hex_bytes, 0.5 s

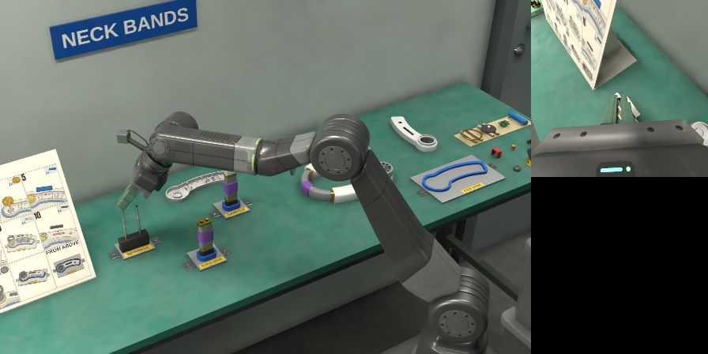R -321 1027 1392, -59 81 0, 0 0 100, 5. Base. Camera 1974, 0 57 82, 100 0 0

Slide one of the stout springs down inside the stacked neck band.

6F97793F39957FD60AFFF800800800
